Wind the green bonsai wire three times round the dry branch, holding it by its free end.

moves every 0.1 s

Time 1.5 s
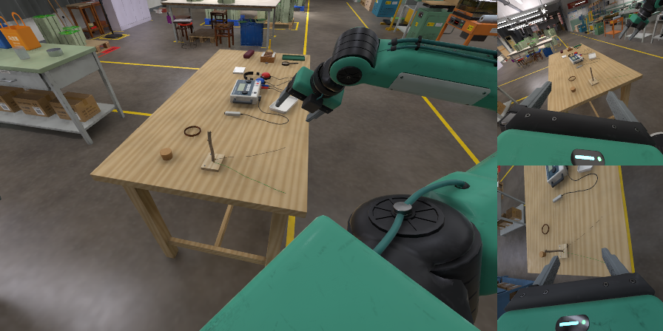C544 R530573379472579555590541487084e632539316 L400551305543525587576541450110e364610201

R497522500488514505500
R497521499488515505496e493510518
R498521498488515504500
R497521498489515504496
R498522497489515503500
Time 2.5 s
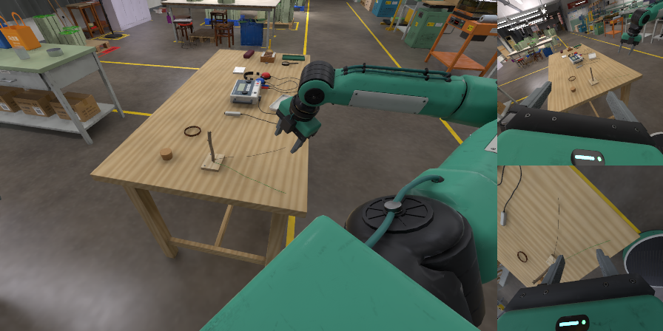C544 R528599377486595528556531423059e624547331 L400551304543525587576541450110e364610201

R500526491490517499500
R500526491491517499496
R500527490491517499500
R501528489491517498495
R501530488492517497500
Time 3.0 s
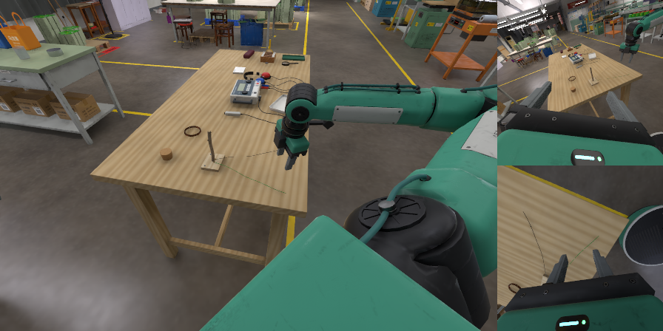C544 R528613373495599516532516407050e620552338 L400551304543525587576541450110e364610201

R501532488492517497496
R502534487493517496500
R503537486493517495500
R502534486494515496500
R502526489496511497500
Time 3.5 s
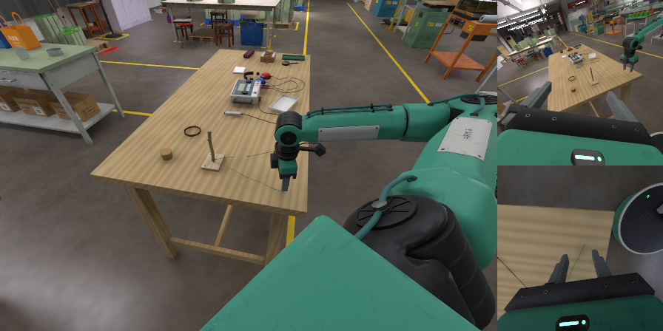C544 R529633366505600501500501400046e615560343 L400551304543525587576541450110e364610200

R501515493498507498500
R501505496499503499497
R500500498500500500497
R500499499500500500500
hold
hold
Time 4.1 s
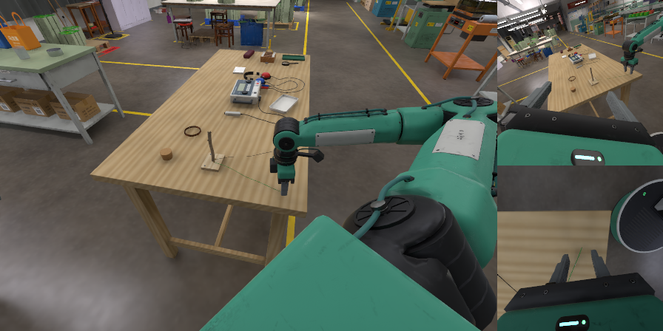C544 R529636365507600499495500400043e614562344 L400551304543525587576541450110e364610200

hold
hold
R500498498
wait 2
R500499499500500500494
R501500498
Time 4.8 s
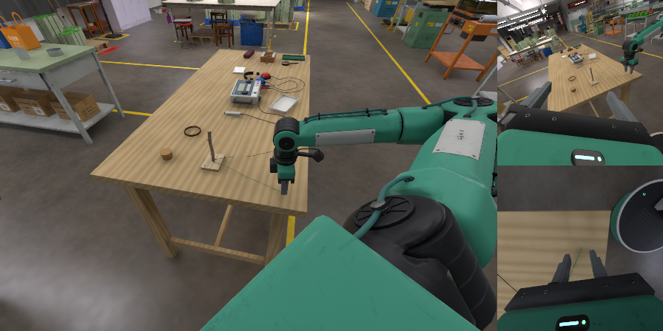C544 R529636365507600499495500400037e614562344 L400551304543525587576541450110e364610201

R501502498500500500494
R501504498
R501504499500500500497
R501504499
R501504498
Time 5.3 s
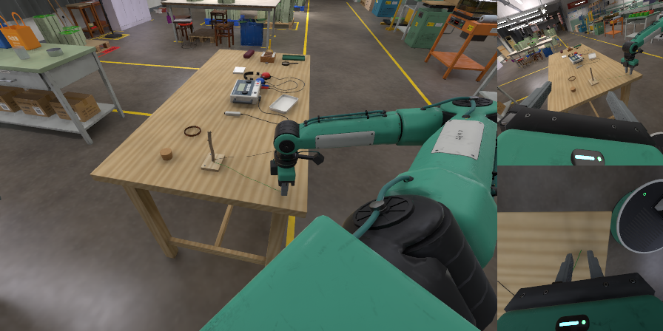C544 R529639365507600499495499400028e614562344 L400551304543525587576541450110e364610200

R501504498
R501503499
R500504499
R500504499
R500504499
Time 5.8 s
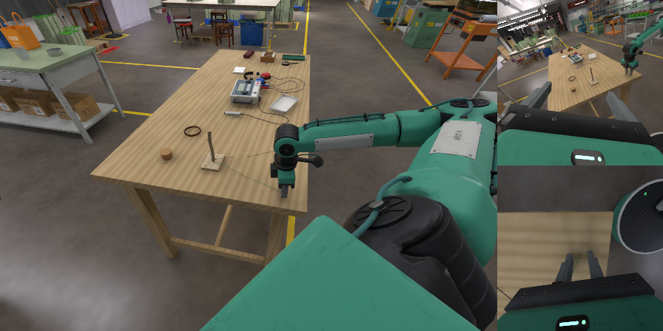C544 R530641365507600499495499400028e614562344 L400551304543525587576541450110e364610200

R500504499
R500504499
R501504499
R501504499
R500499499
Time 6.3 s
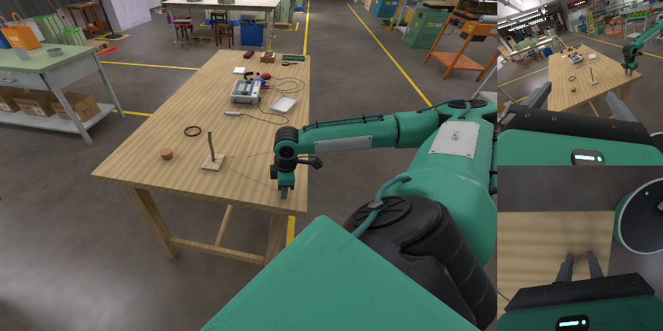C544 R530643365507600500495500400028e613563345 L400551305543525587576541450110e364610201

hold
hold
hold
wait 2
R501499499500500500472
hold
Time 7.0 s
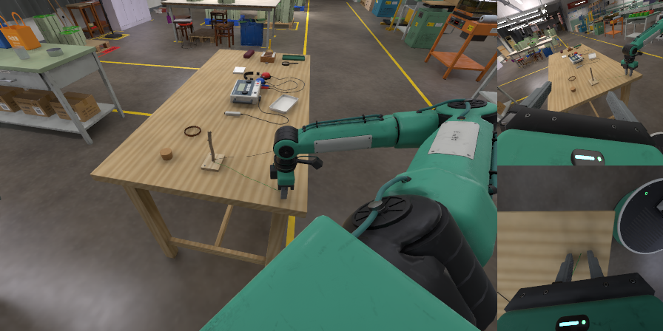C544 R529643365507600499495500400027e613563344 L400551304543525587576541450110e364610201

hold
hold
hold
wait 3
R500488499501496499500
R500477501502492498500
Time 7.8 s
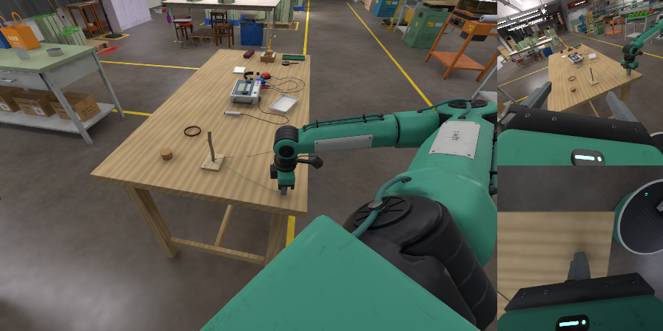C544 R530641365507600500497500400000e613563344 L400551304543525587576541450110e364610200

R499470504504488497500
R497469505505484496500
R497471507505482496500
R498475508504482496500
R498478509504483496500
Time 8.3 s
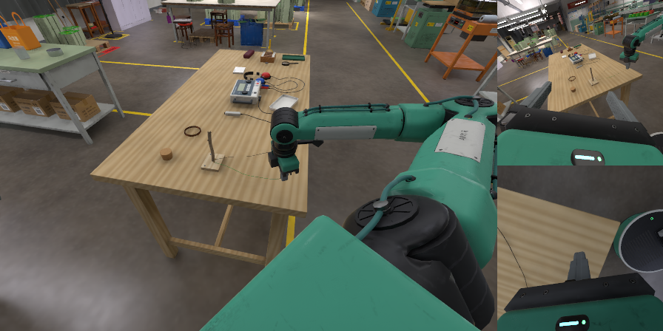C544 R529626369513599510526507404000e613562345 L400551304543525587576541450110e364610201

R497480510505483496500
R498482510505482496500
R498484510505482496500
R498486511504483496500
R498487511504483496500
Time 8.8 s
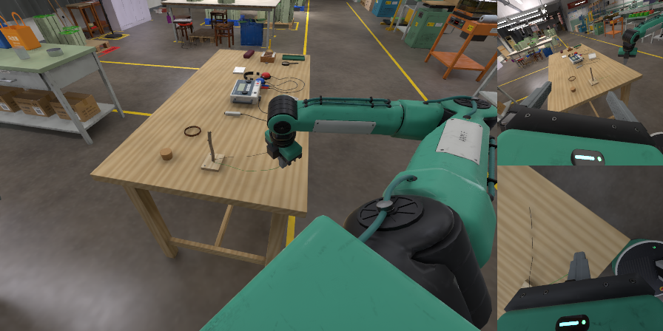C544 R528617375515596523556511418000e612563346 L400551304543525587576541450110e364610201

R498488511505482496500
R498489511505482496500
R499490511505483496500
R499491511505483496500
R499491512505482496500
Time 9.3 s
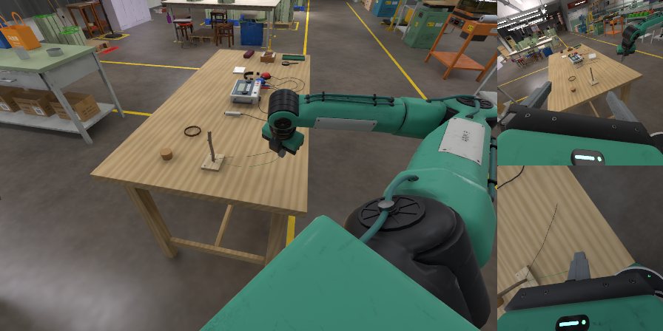C544 R527612381512593535580512441000e612562346 L400551304543525587576541450110e364610200

R499492512505482496500
R499493512505483497500
R499494511505483496500
R499495511505482496500
R499495512504482496500
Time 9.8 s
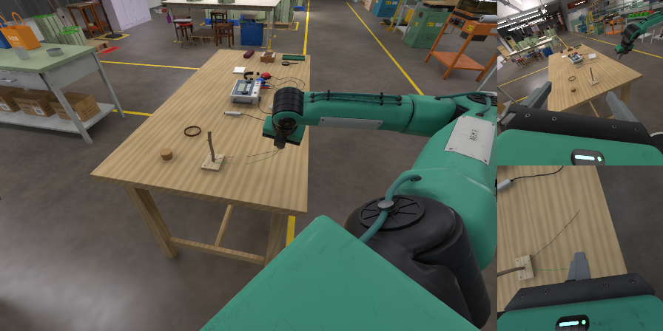C544 R526609388505588546596509472000e615559343 L400551304543525587576541450110e364610200

R500495513504483496500
R500496513505483496500
R500497512505482496500
R499498512505483497500
R499499509504486497500
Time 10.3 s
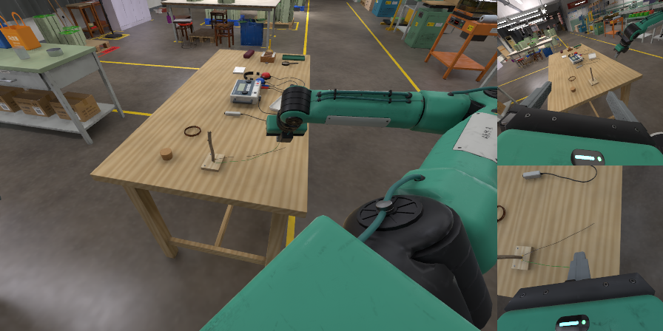C544 R526608396496584554600502504000e618555340 L400551304543525587576541450110e364610201

R500499506503490498500
R500498503501495499500
hold
hold
R500499499501500500500
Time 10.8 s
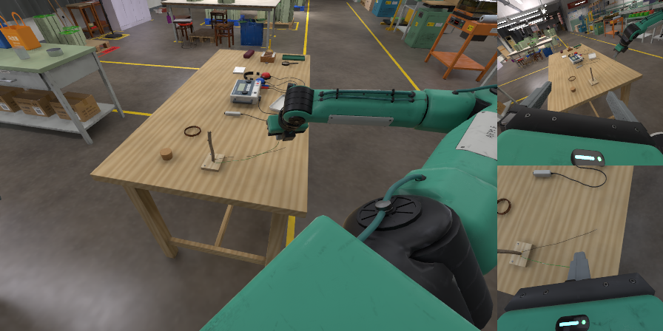C544 R526608398492583555599500514000e618554339 L400551304543525587576541450110e364610200

hold
hold
R501499511
R501499526501501500500
R498499541
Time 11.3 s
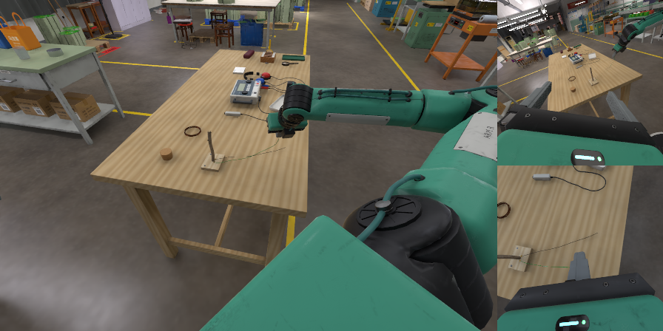C544 R526608402493583556599500513000e617555341 L400551304543525587576541450110e364610201

R494499550502500500500
R488499553502499500500
R482499553502498500500e470528525
R476498550503497500500e464528526
R471497548503497500500e459528526
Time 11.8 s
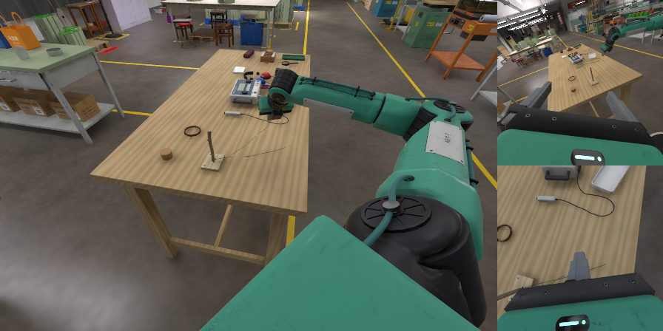C544 R519607432491582557599500516000e604569352 L400551304543525587576541450110e364610200

R466499544503496500500e454525526
R462498541503495501500
R458497536503495501500
R454497532502495500500
R450497528502494500500
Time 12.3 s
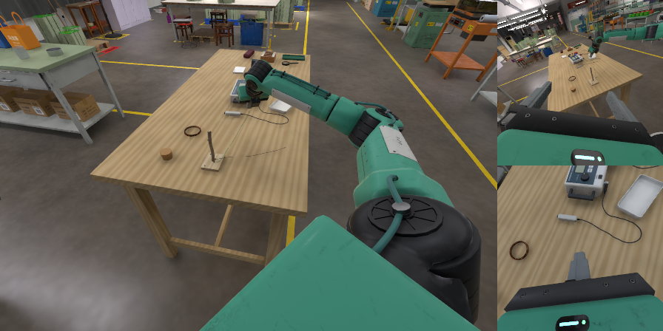C544 R498608453485580558597500524000e579579364 L400551304543525587576541450110e364610200

R447497523502493500500
R445497517503493500500
R444496511503493501500
R444497505502493501500
R444497500502493500500
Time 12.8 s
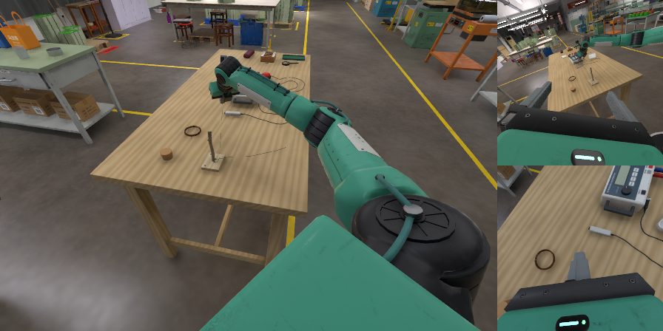C544 R472608462478579557593500536000e551581370 L401551304543525587576541450110e365610200

R443497494502493500500
R444497488501493501500
R446498482501492501500
R448497477501492501500
R451497471501492500500
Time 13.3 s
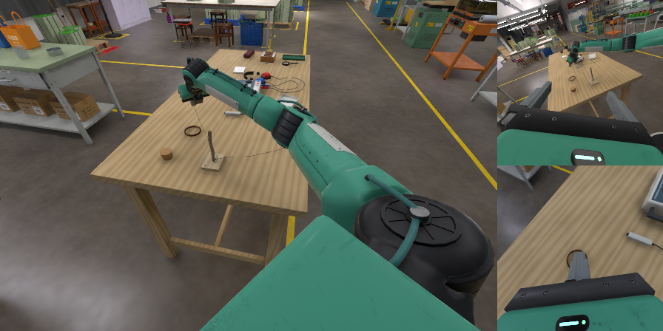C544 R440608455469578554587500550000e530581370 L401551304543525587576541450110e365610200

R453498465501492500500
R457498460500492501500
R461498456500493501500
R467499452500493501500
R472500448499492500500
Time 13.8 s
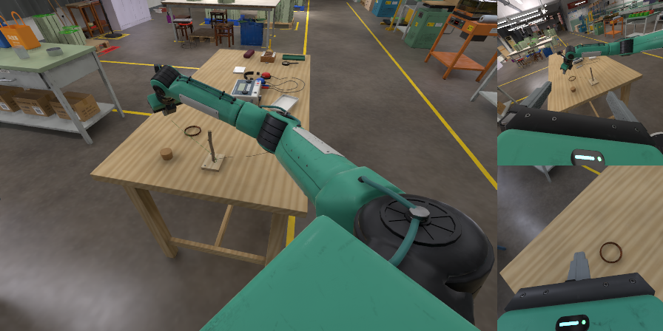C544 R418607434462578549579500561000e521583367 L401551304543525587576541450110e365610200

R478499445499492500500e497505498
R483499443499493500500
R490499442499493500500
R496500441498493500500
R503500441498494500500
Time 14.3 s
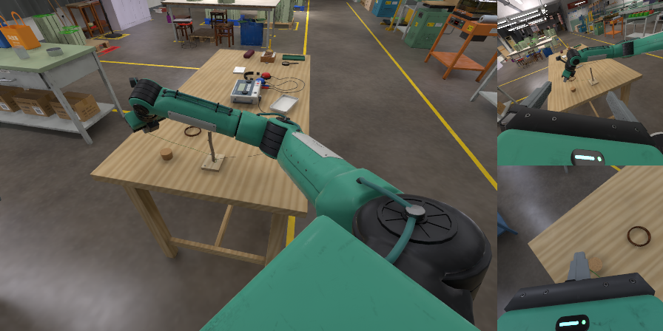C544 R410607408457579544571499570000e523587366 L401551304543525587576541450110e365610200

R509499441498494499500
R516499442498495499500
R521499444498496499500
R528499448498496499500
R533500451498497499500
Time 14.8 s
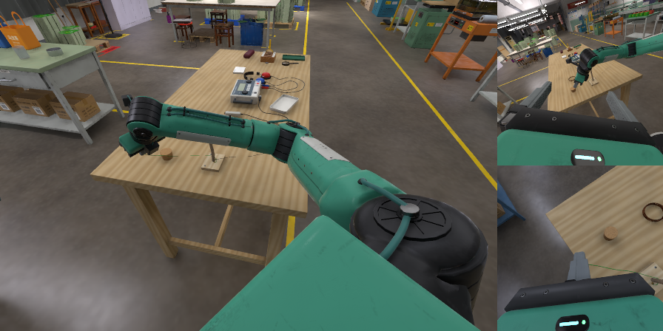C544 R419607376455581538564499577000e532591367 L401551304543525587576541450110e365610200

R539499455498498499500
R544500459498499499500
R548499465498501499500
R552500471497502498500
R555500478497504498500
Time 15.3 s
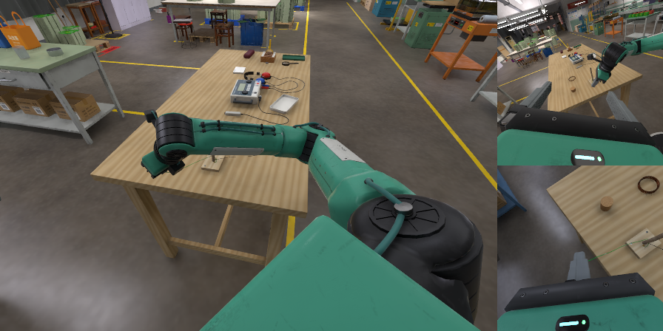C544 R441607357456582536564500577000e548592367 L401551304543525587576541450110e365610200

R558500484497506497500
R559499491497508497500
R560500498497510497500e549493492
R560500506497513498500e554488489
R559501512498514498500
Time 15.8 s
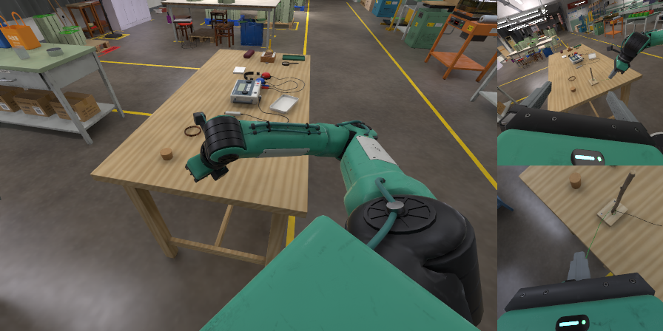C544 R472607355465585539575501566000e574588364 L401551304543525587576541450110e365610200

R557500519499515498500
R554500526499516499500
R549499533500516499500
R545499537501515500500
R539500542501514500500
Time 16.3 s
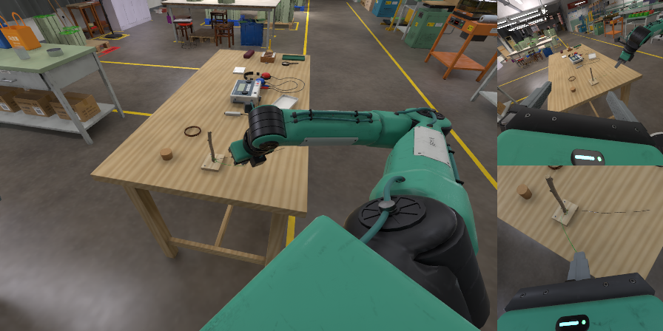C544 R499608370478585547591500542000e603571352 L400551304543525587576541450110e364611200

R534499546502513500500
R528499550503511501500
R522499550503509501500
R515499541503506500500
R508499530502504500500
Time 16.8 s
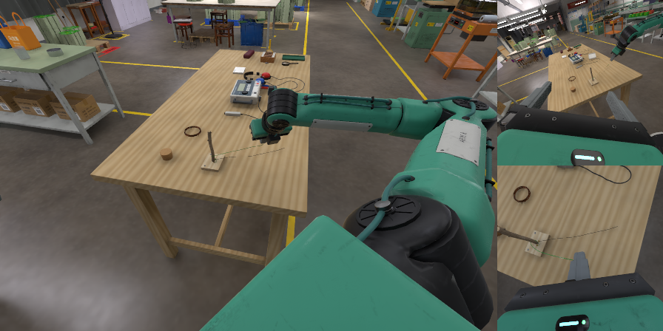C544 R513608395486583553597500525000e611563346 L400551304543525587576541450110e364610200

R503499515
R500498504
R500498499501500500500
hold
R500499500
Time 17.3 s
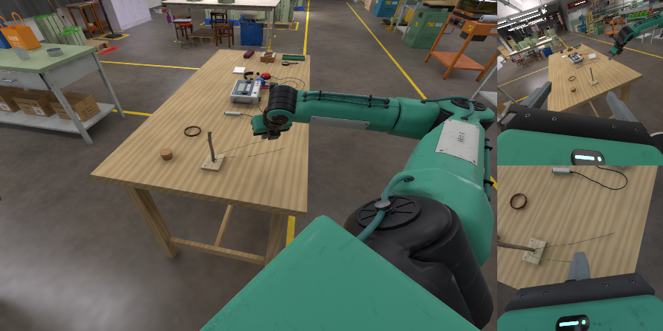C544 R513608400487583554597500523000e611564347 L400551304543525587576541450110e364610200

R500499512501501500500
R500498526
R497499540502501500500
R492499550
R484499552502500501500
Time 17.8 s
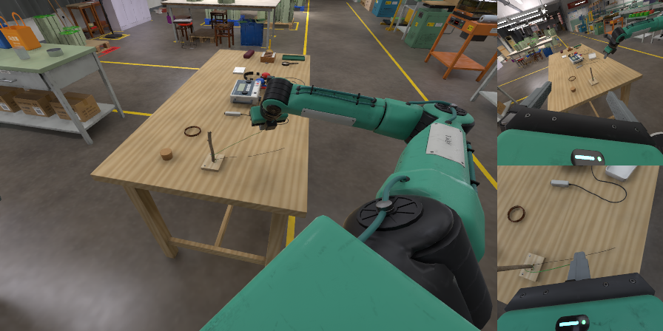C544 R512608416488582556598500522000e605570351 L400551304543525587576541450110e364610200

R477499550502499501500
R470498547503497500500
R465498543503496500500e454518522
R459498538502495500500e450515521
R454497533502494501500
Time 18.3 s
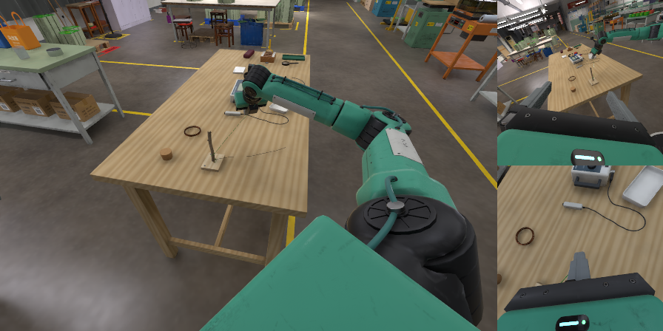C544 R496608441484581557596500527000e583581362 L400551304543525587576541450110e364610200

R449497525503494501500
R446497519503494500500
R443498512502493500500
R442498505502492501500
R442497496501492501500
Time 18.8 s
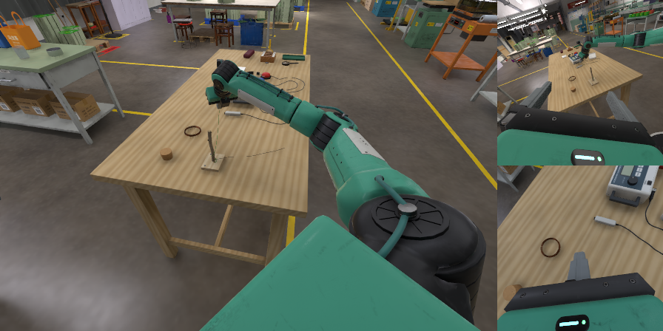C544 R470608451477580556592500538000e556584369 L401551304543525587576541450110e364610200

R443497489501492501500
R444497481501492501500
R447498475501492500500
R452498468501492500500
R456499462500492500500
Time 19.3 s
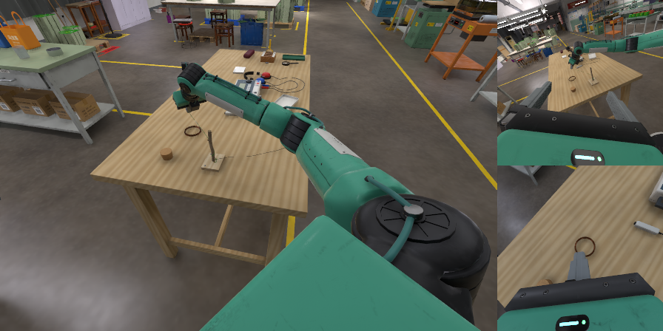C544 R438607441468579552585500553000e536585369 L401551304543525587576541450110e365610200

R462499456500492501500
R468499451500492501500
R475499448499492500500
R482499445499492499500
R490499443499493499500
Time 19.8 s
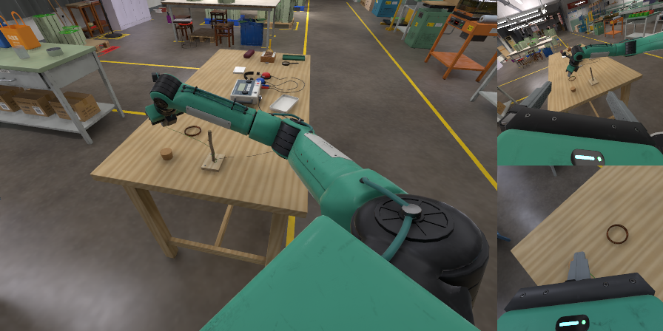C544 R422607415461579547576499565000e531589367 L401551304543525587576541450110e365610200

R497499442498494500500
R506499442498494500500
R514499444498495499500
R522499447498496499500
R529499450498497499500
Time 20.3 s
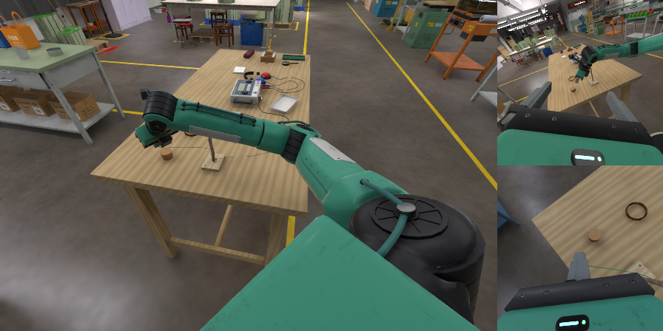C544 R427607386458580541570500572000e538593367 L401551304543525587576541450110e365610200

R536499455498499499500
R542499461498500499500
R548500468498502499500
R553500475498504498500
R556500484497506498500
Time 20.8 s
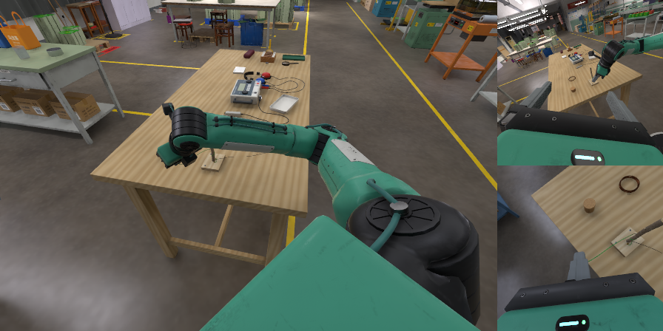C544 R449607366460582541571500571000e556593366 L401551304543525587576541450110e365610200

R558499493497508498500
R559500503497511498500
R559500511498513498500
R557500521499514499500
R553499529499515499500
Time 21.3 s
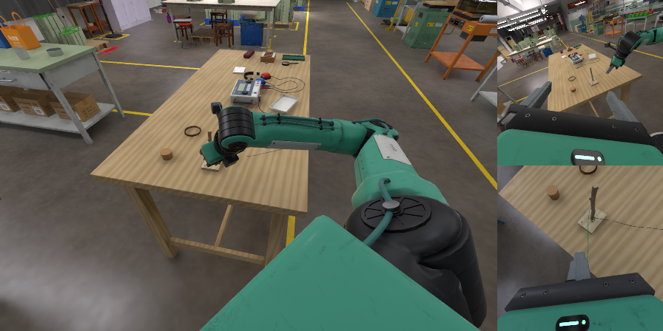C544 R479608369469584545583501556000e585584361 L400551304543525587576541450110e364610200

R548499536500514499500
R541500541501513500500
R534499547502512501500
R527499549502511500500
R517499542502508500500
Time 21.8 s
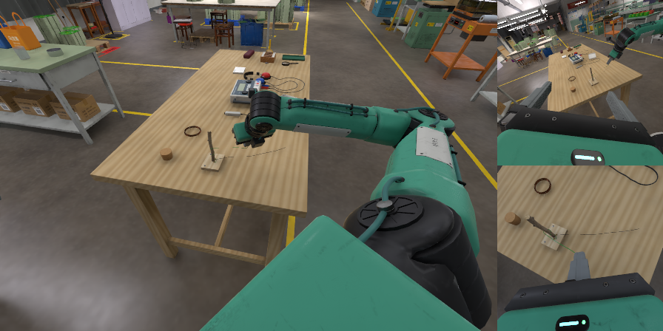C544 R500608392481583552594500535000e602573353 L400551304543525587576541450110e364610201

R508499530502504500500
R504498515
R501498504
hold
hold
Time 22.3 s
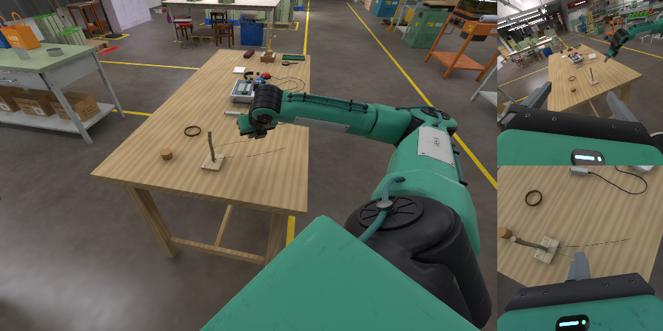C544 R502607400482583553595500532000e602572353 L400551304543525587576541450110e364610200

R500499512501502500500
R500499527
R495499540501501501500
R488499548502501501500
R478499550502500500500
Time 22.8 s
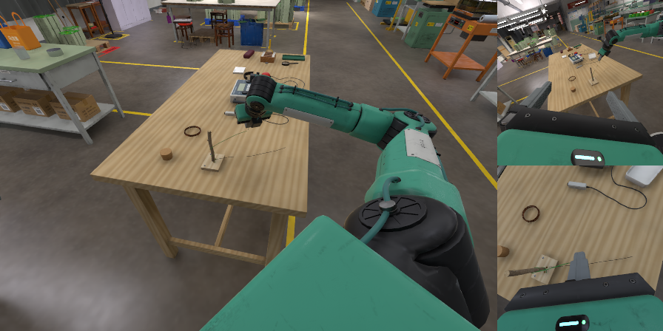C544 R498608419483582555596500529000e596577356 L400551304543525587576541450110e364610200

R470499546502498500500
R462498540502496501500
R456498533503495501500
R451497525503494500500
R446497516502493500500
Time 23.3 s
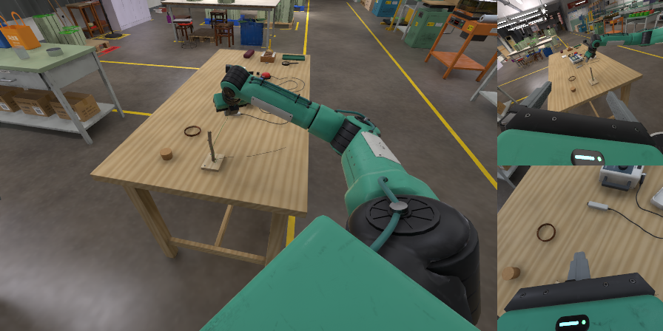C544 R476608438478581555593500538000e572585365 L401551304543525587576541450110e364610200

R443497506502492501500
R443498497502492501500
R445498487501492500500
R447498478501491501500
R452498468501491501500
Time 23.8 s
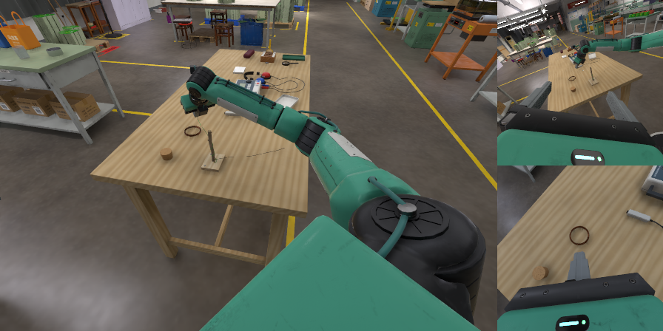C544 R447608433469580552586500552000e548588368 L401551304543525587576541450110e365610200

R458498460500492500500
R466498453500492500500
R475499448499492500500
R486500445499492500500
R495499443499493500500
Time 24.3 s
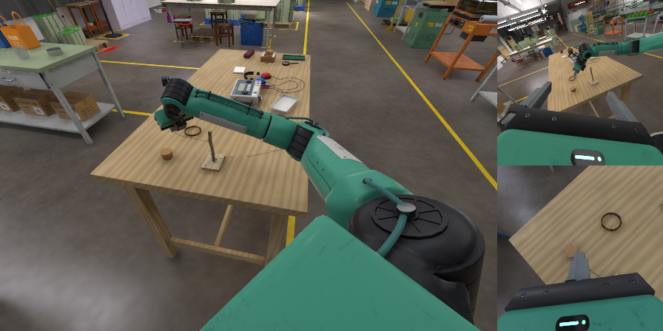C544 R433607407462580547577500564000e542591368 L401551304543525587576541450110e365610200

R506499444498495500500
R516500446498496499500
R527499451498498499500
R536500457498500499500
R544499466498502499500
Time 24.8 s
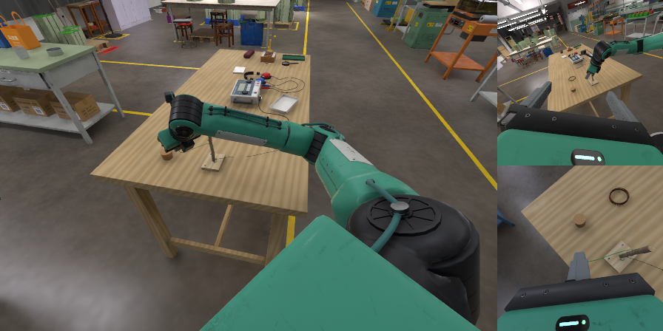C544 R445607381461581544574500567000e552593366 L401551304543525587576541450110e365610200

R551500474498504498500
R555499486498507498500
R557500497498509499500
R556500509498511499500
R553500518499512499500
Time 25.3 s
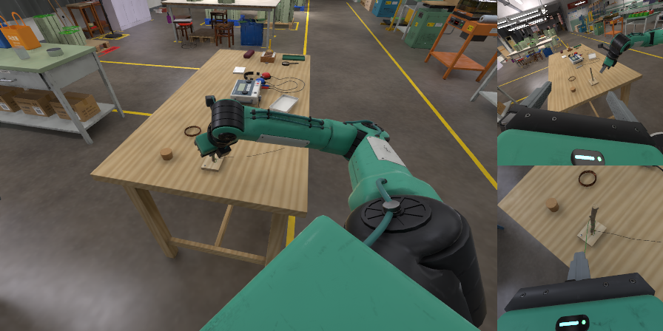C544 R474607379469583547584500555000e577588362 L401551304543525587576541450110e364610200

R546499527499512500500
R540499535500512500500
R532499541501511500500
R524499545501509500500
R514499549501506500500
